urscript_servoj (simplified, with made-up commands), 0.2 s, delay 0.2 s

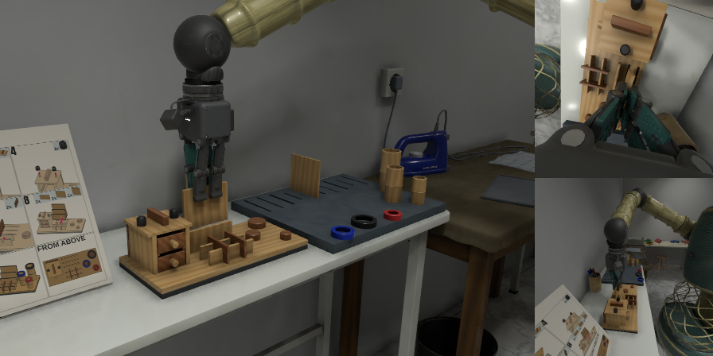R joints 117 2 63 93 -61 -66 -3, 662 223 114, 0 -1 -100, 99 -15 0, 4. Torso joints 411. Camera 20 766 377, 65 -71 -28, -73 -68 2
servoj([2.0446, 0.0283, 1.0969, 1.6229, -1.0705, -1.1455, -0.0488])
rq_move(246)
set_torso([0.411])

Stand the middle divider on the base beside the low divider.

servoj([2.0311, 0.0172, 1.0843, 1.6268, -1.0899, -1.1187, -0.0680])
rq_move(255)
